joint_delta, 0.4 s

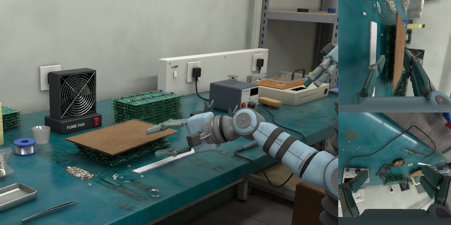R joints 23 42 115 73 -90 0, 437 -234 153, 43 54 -73, -55 79 26, 120. L joints 6 11 102 -16 -43 -62, 543 325 60, 90 27 -34, 32 10 94, 47. Torso joints 253. Camera -162 1078 401, 65 -72 -25, -74 -68 4

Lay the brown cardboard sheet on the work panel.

R500500501500500501500 L426520647497446509559
